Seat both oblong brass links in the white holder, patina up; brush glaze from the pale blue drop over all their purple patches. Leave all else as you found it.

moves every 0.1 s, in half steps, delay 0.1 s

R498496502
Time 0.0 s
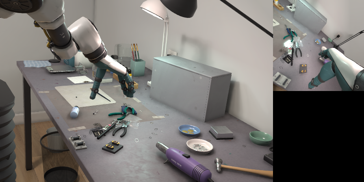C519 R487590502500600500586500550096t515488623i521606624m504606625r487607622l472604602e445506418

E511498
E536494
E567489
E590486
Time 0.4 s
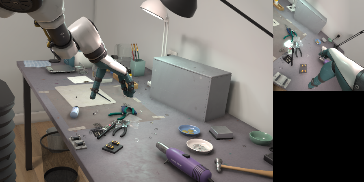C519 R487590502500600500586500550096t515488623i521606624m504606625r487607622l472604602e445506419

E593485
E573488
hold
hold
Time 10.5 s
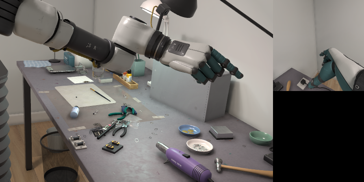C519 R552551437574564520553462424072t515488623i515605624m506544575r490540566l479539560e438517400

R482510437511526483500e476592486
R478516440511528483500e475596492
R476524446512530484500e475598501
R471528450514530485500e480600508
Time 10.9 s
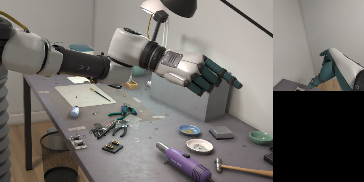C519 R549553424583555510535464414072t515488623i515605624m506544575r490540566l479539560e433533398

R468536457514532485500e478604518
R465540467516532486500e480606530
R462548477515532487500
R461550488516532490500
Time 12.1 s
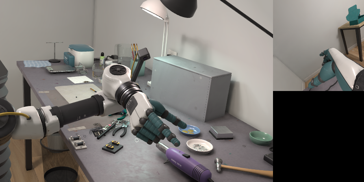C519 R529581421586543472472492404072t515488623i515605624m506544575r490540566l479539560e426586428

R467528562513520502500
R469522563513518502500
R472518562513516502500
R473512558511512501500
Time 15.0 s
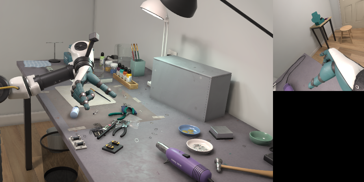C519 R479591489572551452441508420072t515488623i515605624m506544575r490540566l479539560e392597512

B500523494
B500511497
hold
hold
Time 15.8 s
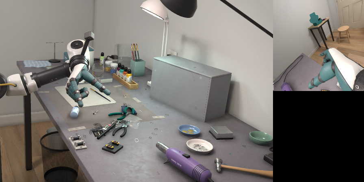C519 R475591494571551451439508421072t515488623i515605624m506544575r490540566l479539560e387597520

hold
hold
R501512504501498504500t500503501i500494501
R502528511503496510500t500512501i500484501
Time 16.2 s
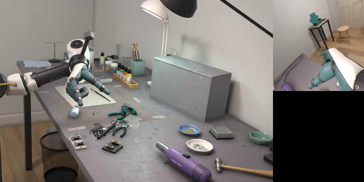C519 R475591494571551451439508421072t515488623i515605624m506544575r490540566l479539560e387597521

R506554521506492515500i500484501
R508572526508490520500t500512500i500487500
R509588530511488525500t500511500i500487500
R510594533512486527500t500513500i500487500
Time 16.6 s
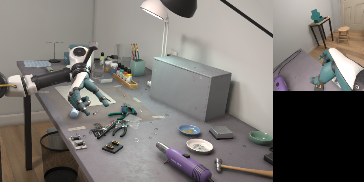C519 R477603498567560457443504418047t515502624i515585625m506544575r490540566l479539560e386597523

R510590531510486527500t500513500i500488500
R509582529509486524500t500511500i500488500
R507564522506490519500t500510500i500488500
R505544516506494513500t500509500i500495500
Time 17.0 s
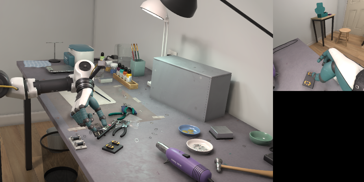C519 R479621504559573466450500413024t515517624i515569625m506544574r490540566l479539560e386598528

R501520509504496508500t500510500i500496500
Rt500502499i500495499
Rt501515496i503481494m500500498r500500498l500500498
Rt500504500i500499500m501500500r499500500l500500499
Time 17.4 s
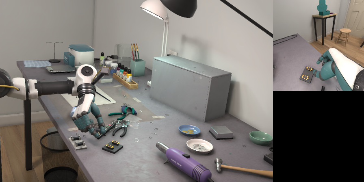C519 R479626506556577469452500412011t515526624i516561625m506544574r490540566l479539560e387597530

Rt500501501m500500501r500500501
Rt500499501i499504502m500500501r500500501
Rt500499501i499504501l500500501
hold
hold
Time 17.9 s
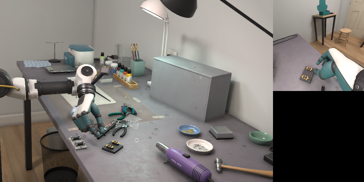C519 R479626506556577469452500412006t515531624i516560625m506544575r490540566l478539559e387597530

R510504497i500501500
R522514493l501500500
R534524486
R537528485501502498500
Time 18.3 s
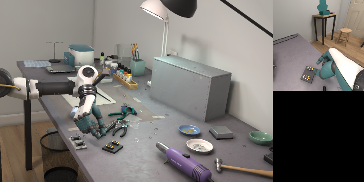C519 R481627505556577469452500412008t515530625i515562625m506544575r490540566l478539560e388596530

R528524486
R518518491
R510514495
R505512498
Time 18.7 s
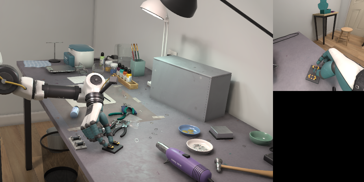C519 R487632502556577469451500413008t515530625i515562625m506544575r490540566l479539560e394593530

R503506499
hold
hold
Rt499500500
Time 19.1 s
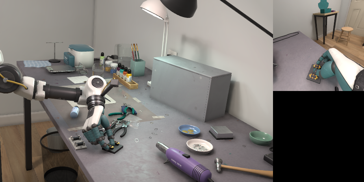C519 R488634502557576469451501413007t516531625i515562625m506544575r490540566l479539560e395593531

hold
Rt499506500i500495500
R497496501
Rt499506500i501495500
Rt499503499
R497496501t500506498i501495498m500500499r500500499l500500499
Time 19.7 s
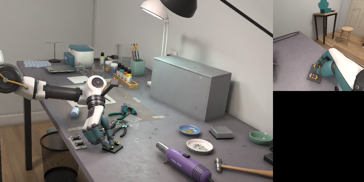C519 R488634502556577469451501413002t516535625i516559626m506544574r490540566l479539560e395593531

Rt500507498i501494498m500500497r500500497l500500497
Rt499506498i500495498
Rt499505498i500496499m500500497r500500497l500500497
R498486499m500500497r500501498l500501498
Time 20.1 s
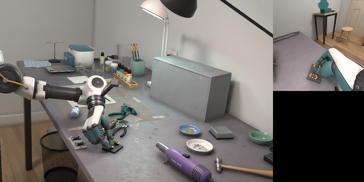C519 R488634502556577469451500413001t516535625i516558625m506544572r490540563l479539557e395593531

R496472501498498499500t500505499m500500497r500501498
R491462501498494499500
R480458504500488500500
R467460504500478500500
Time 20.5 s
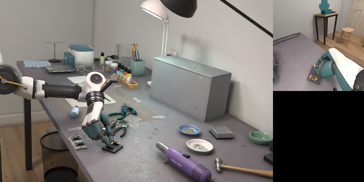C519 R488630502557576470454500411001t515535625i516558626m507544569r490541561l478540555e394593530

R453462507500468500500
R444466508498460499500
R440470509498456499500
R440480509500456500500
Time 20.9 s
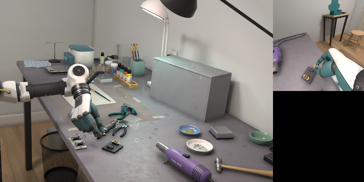C519 R479623504562576483474500403001t515535625i516558626m507544569r490541561l478540555e381599522

R442486510500458500500
R442494510500458500500
R442500510500458500500t502504499
R442506510500456500500
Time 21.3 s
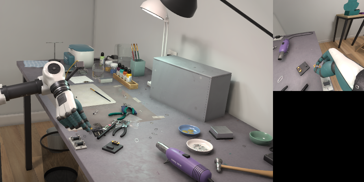C519 R468622506564577501502500400001t515535625i516558626m507544569r490541561l478540555e363603511

R444512510500456500500
R444520508500458500500
R446526509501460498500
R455526508501466498500
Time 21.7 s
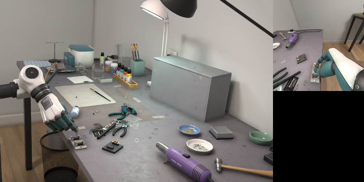C519 R457625508561577519530500405001t517535625i516558626m507544569r490541561l478540555e347599497

R466520507500474500500
R479512506500484500500
R492504506500492500500
hold
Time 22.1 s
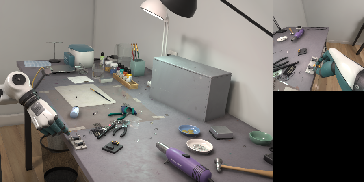C519 R451629509558576529545500411001t517535625i516558626m507544569r490541561l478540555e338594488

hold
R500498500
R500498500
hold
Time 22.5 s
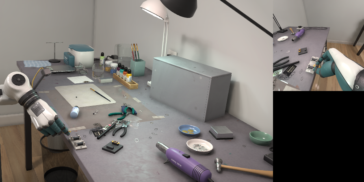C519 R451629509558576529545500411001t517535625i516558626m507544569r490541561l478540555e337593487

hold
hold
hold
R503500503
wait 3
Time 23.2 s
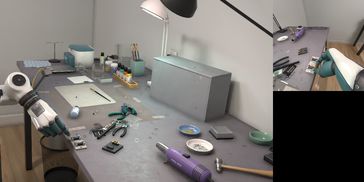C519 R451629510558576529545500411001t517535625i516558626m507544569r490541561l478540555e338593488

R511504506
R523510512500498500500
R534516518t499505498
R535518521
R526516515500498500500
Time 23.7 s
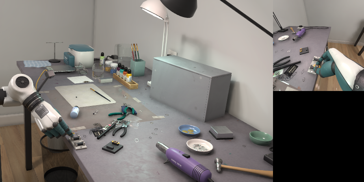C519 R455631511558576530546500411001t517535625i516558626m507544569r490541561l478540555e340596491

R516514510
R505510504
R501508503
R499504502
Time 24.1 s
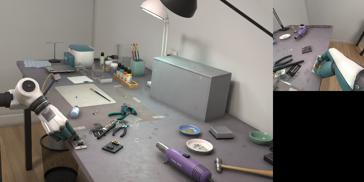C519 R459635513557576530547500412001t516535624i516558626m507544569r490541561l478540555e343598496

hold
hold
R499500502499502504500
R499498502496502505500t500504499m500500499
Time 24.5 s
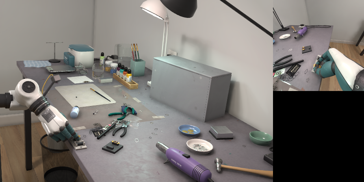C519 R459635513557576530547500412001t516535624i516558626m507544569r490541561l478540555e343598496

R499496502496502507500t500505499i501495498r500501499l500500499
R499494502496502507500i501494498m500500498r500501498
R501494503497504508500i501495498
R501494503498504506500t500504499i501496499
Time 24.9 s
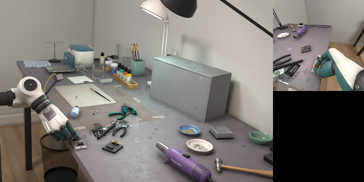C519 R459635513554580527545500411001t516535625i516558625m507544567r490542560l478540554e345599498

R499496504499502504500i500496499m500500501
R497498503r500500501
R497502501
R497506501
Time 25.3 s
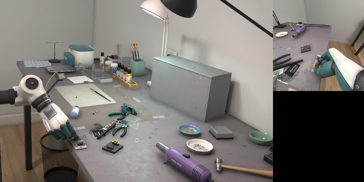C519 R458635513553581526544500410001t517535624i516558626m507544568r490542560l478540554e345600499

hold
hold
R497504501499500502500
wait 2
Ri501496499
R499502502t499501500i500499500
Rt500499500i500501500
R499500502t500496500i499503500
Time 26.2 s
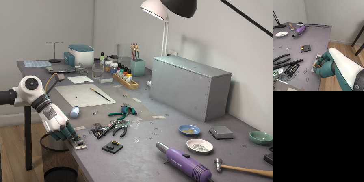C519 R458635513553581526545499410001t518535625i516558626m507544568r490542560l478540554e345600499

R500488500t500496500i499504500
R502470501500502500500
R508448503500508500500m500500501r500500501l500500501
R513430505498514499500t499499500m500499503r500500502l500500502
